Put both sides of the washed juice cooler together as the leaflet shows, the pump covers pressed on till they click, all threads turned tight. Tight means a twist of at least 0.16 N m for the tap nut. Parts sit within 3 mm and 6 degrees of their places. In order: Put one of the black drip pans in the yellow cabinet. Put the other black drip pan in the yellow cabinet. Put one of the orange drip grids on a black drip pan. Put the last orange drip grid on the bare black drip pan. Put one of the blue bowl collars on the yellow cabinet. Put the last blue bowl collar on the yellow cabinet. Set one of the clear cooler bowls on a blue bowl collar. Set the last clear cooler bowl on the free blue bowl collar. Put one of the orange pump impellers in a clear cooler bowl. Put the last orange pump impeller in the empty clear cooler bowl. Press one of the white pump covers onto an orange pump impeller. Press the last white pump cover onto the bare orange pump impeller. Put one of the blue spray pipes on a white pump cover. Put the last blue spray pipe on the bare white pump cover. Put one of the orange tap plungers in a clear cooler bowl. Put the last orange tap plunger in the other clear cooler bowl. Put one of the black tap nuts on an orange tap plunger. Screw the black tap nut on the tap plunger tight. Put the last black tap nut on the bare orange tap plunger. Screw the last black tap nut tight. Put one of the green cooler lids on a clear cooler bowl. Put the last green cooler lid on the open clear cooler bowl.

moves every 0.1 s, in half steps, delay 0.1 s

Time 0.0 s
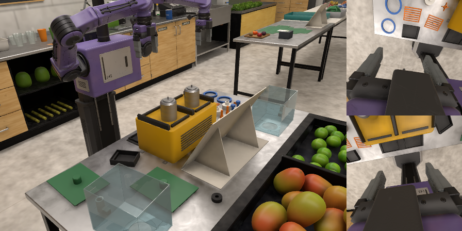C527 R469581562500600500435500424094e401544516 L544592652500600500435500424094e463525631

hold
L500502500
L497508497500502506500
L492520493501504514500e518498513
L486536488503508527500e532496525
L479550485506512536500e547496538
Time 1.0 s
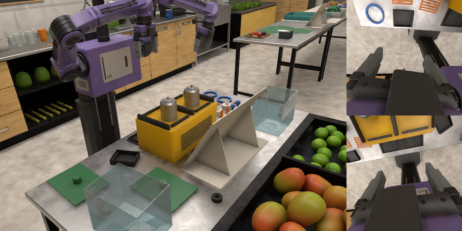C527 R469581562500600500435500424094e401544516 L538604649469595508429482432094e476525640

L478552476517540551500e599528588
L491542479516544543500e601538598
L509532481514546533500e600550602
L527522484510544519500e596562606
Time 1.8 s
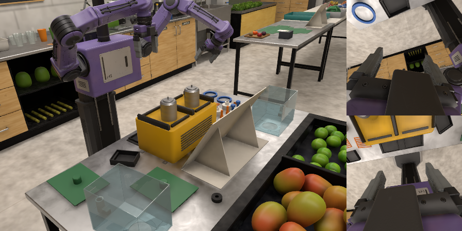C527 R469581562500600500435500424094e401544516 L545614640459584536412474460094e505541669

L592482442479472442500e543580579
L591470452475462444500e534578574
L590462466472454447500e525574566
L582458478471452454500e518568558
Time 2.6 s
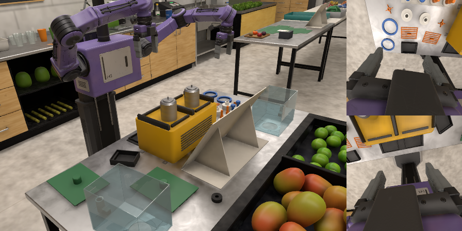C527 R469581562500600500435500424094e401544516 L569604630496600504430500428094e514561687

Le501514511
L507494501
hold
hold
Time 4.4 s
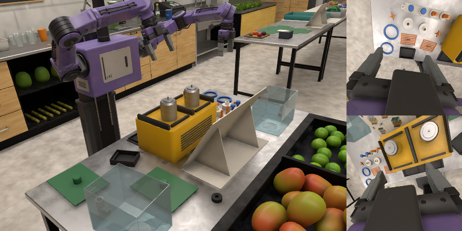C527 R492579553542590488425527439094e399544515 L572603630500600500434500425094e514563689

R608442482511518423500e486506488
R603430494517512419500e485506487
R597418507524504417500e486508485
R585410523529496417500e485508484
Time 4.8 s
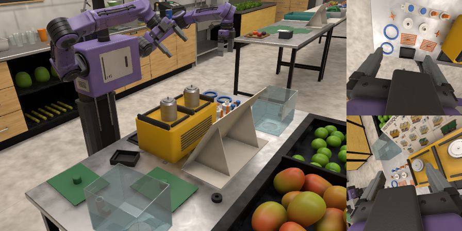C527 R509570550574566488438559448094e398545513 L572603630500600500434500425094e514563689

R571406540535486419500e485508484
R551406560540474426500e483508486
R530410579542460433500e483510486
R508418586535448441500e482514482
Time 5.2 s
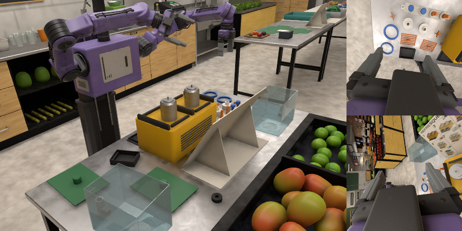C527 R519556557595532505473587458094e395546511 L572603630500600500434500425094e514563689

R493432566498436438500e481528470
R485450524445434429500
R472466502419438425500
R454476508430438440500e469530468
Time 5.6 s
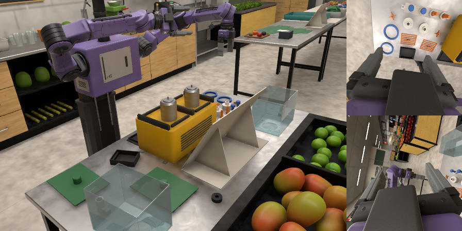C527 R518546564594502535519581444094e392551506 L572603631500600500434500425094e513563689

R435492523452436469500e465506486
R422514533466436500500e463490497
R414546526466442524500e463484503
R414574502463452542500e463484503
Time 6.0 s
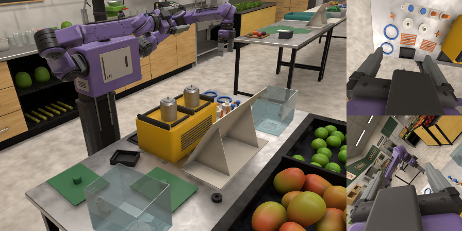C527 R507546569577504564547563439094e387551504 L572603630500600500434500425094e514563689

R417596473456464554500e464484506
R421610442451478563500e466486505
R424616416447494568500e468486507
R427612392443508569500e468486507
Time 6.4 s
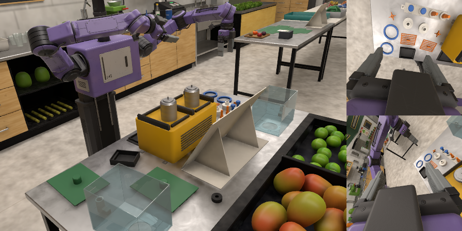C527 R495561563559540570539562431094e381549505 L572603630500600500434500425094e514563689

R428604372441520568500e469486508
R428592356442528564500e472488508
R432576346442536558500e475490508
R433560345444542552500e476492506
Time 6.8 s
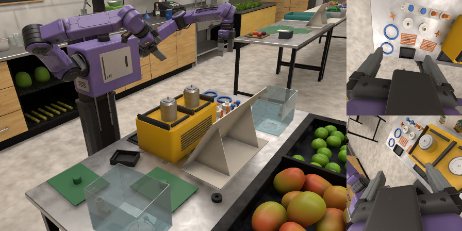C527 R483577543546576546510547412094e376548506 L572603630500600500434500425094e514563689

R435544349447544546500e481492507
R438528357450544539500e482492506
R442516368454542532500e483492507
R447506383459540526500e485494505
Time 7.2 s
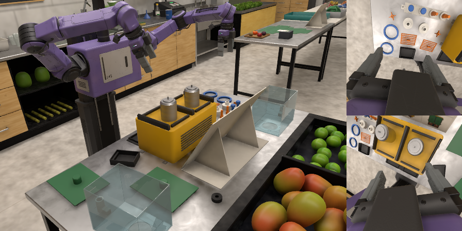C527 R473583521533593514480522404094e373547506 L572603630500600500434500425094e514563689

R455502403466534521500e488494505
R462498422473528516500e492496503
R473496442480522511500e495496503
R482496463486514507500e496498502
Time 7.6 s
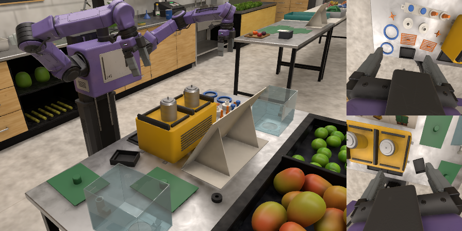C527 R467583507525597495463504407094e371547507 L572603630500600500434500425094e514563689

R490496478492508503500
hold
hold
hold
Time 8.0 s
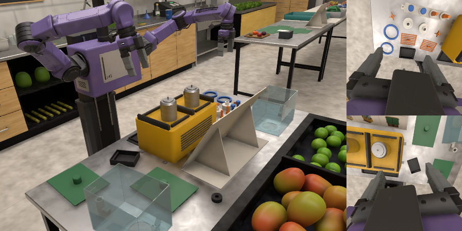C527 R466582504523597490460500408094e371546507 L572603630500600500434500425094e514563689

hold
L500498500
R500492500e500492500 L500490500e501492498
R500478500e500478500 L500476500e501478498
R500458500e502460501 L500458500e501460498
R499442502e500446503 L500442500e500446497
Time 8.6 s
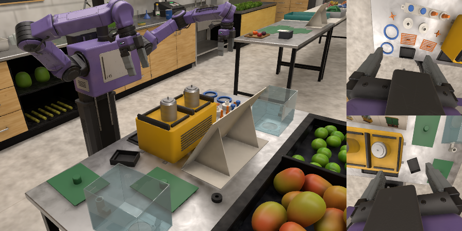C527 R466580504523597490460500408094e371544507 L572601630500600500434500425094e514561689

R499434502e502440504 L500434500e500438497
R499434502e502438504 L500434500e500438497
R500438500e502442501 L500438500e498440499
R500444500e500444500 L500444500e500444500
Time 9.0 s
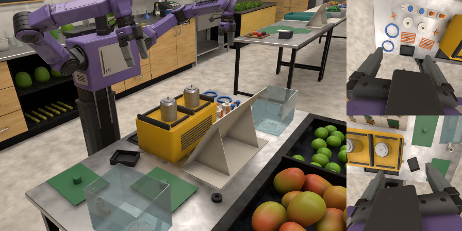C527 R465571505523597490460500408094e371535508 L572591630500600500434500425094e513551688

R500444500e501444498 L500446500e500444500
R500442500e500442500 L500444500e500444500
R500442500e500442500 L499444502e500442500
R500450500e500446497 L499450502e500448503
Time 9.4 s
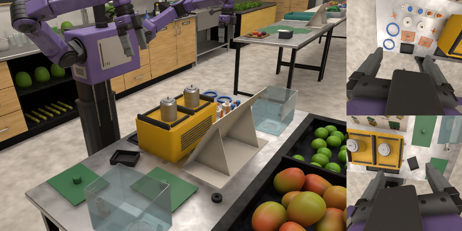C527 R466562505523597490460500408094e371526508 L572582630500600500434500425094e513542688

R500466500e498458496 L500466500e502460504
L500482500
hold
hold
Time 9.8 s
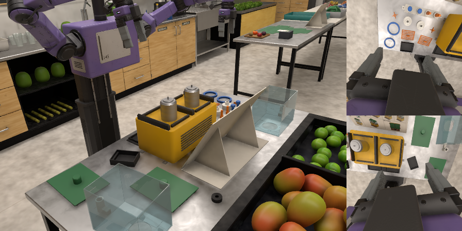C527 R466556505523597490460500408094e371520507 L572577630500600500434500425094e514537689

hold
hold
L497500500500498500460
L492514503500500500460
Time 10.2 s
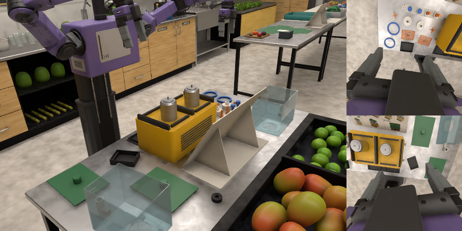C527 R466556505523597490460500408094e371520507 L572577630500600500434500425093e514537689

L481532507500502500460
L467558517500510500473
L452582525500522500500
L440600530500538500500e487598568
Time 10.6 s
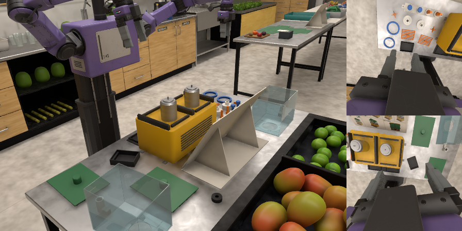C527 R466556504523597490460500408094e371520507 L569582632500600500433500426026e513543695

L433614532500554500500e482622569
L430618532500566500500e475628563
L432618533500570500500
L432618533500572500500
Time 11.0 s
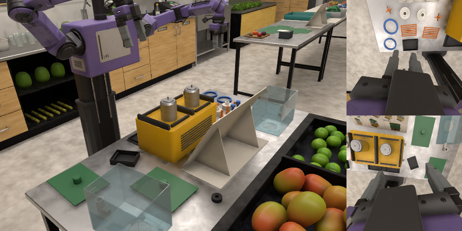C527 R466556505523597490460500408094e371520507 L559600637501600500415500448026e509562705

L430618532502574501500
L429618534502574501500
L429618534502576501500
L430618532500574500500
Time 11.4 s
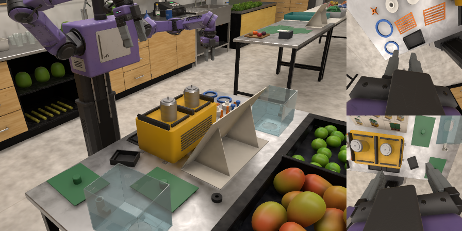C527 R466556505523597490460500408094e371520507 L548618642500600500401500485026e501581712

L430618532500574500500e409622514
L431620531500574500500e398622505
L431620531502574501500e389620494
L433622529502572501500e386598494
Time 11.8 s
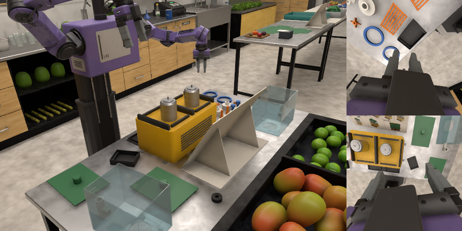C527 R466556505523597490460500408094e371520507 L538637648500600500403500525026e485600714

L435622529502566501500e394560504
L442614524500552500500e416520515
L453602523500538500500e441492523
L467584517e469476524
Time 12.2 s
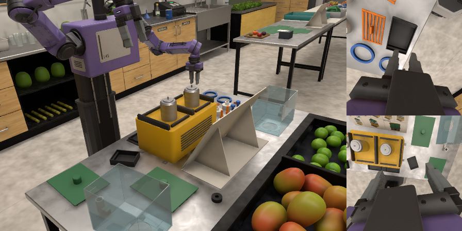C527 R466556505523597490460500408094e371520507 L528656652500600500417500556026e471607715

L481564510500512500500e490472521
L490540505e501478514
hold
hold
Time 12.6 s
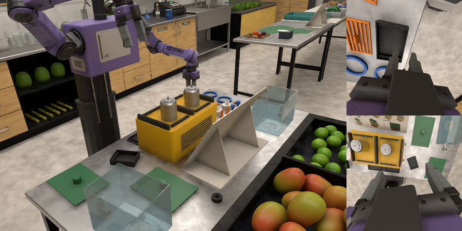C527 R466556505523597490460500408094e371520507 L525666654499600500421499562026e470604717

hold
hold
L500510500
L500524500
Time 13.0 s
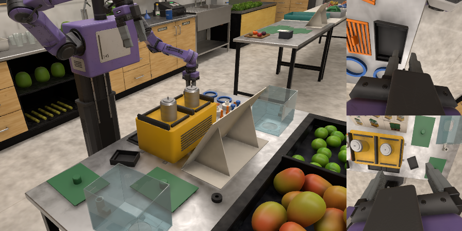C527 R466556505523597490460500408094e371520507 L525666654500600500421500562026e470603717

L500542500501500498500e506500500
L502552501e513494500
L502554501e513494500
L502548501
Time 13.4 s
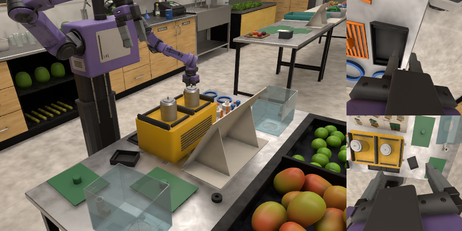C527 R466556505523597490460500408094e371520507 L525673654500600501421500562026e472603717

L500538500498500499500
L500528500
L498518499
hold
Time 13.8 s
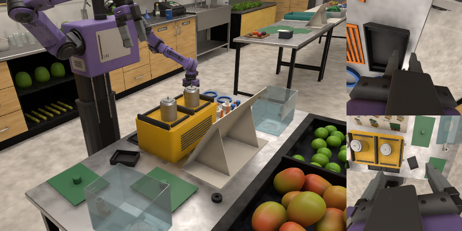C527 R466556505523597490460500408094e371520507 L525679654500600500421500562026e473604717

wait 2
L500500500
hold
L500500500500500500474
hold
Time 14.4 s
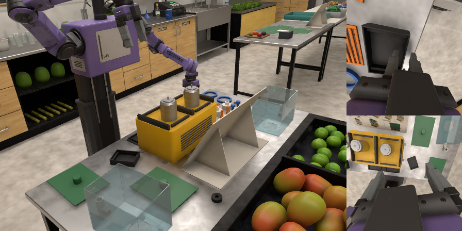C527 R466556505523597490460500408094e371520507 L525679654500600500421500562026e472604717

hold
hold
L500496500
L500482500
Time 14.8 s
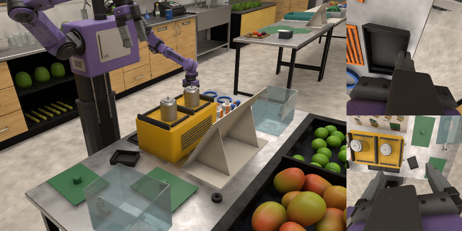C527 R466556505523597490460500408094e371520507 L525679654500600500421500562002e473604717

L500462494e503490505
L497434479e516482506
L494410458e534476503
L490394436e561466500
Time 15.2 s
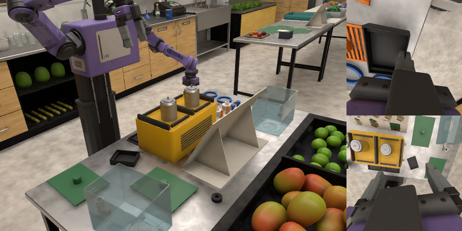C527 R466556505523597490460500408094e371520507 L524671652501600500421501562002e474601718

L487390417500502500500e586458489
L482390405e609444478
L477394401e620428471
L478412415499502502500e607426468
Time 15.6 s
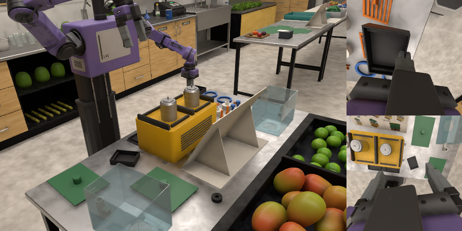C527 R466556505523597490460500408094e371520507 L522654638501600500422501562002e489594715

L481432433e588426468
L485448447e572426472
L485454453499502502500e573398468
L485456456e578334449
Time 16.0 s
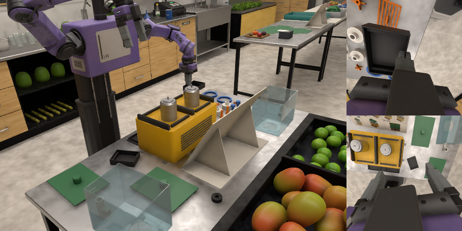C527 R466556505523597490460500408094e371520507 L519644628501600500423501563002e502581710

L480446443500500500500e581288425
L472438428e569286398
L453432407e555322375
L432434392499502502500e543360365
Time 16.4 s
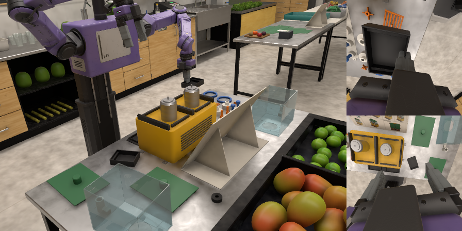C527 R466556505523597490460500408094e371520507 L515635619501600501422501563002e514550696

L415442387e531388360
L401454391
L392468396497502503500
L384478402
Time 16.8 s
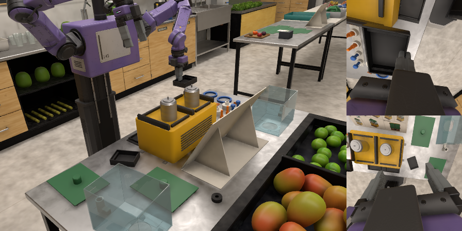C527 R466556505523597490460500408094e371520507 L501627602501600501423500564002e517533674

L383492415497502503500e493452362
L389504433e488470373
L408524457497502503500
L430542480
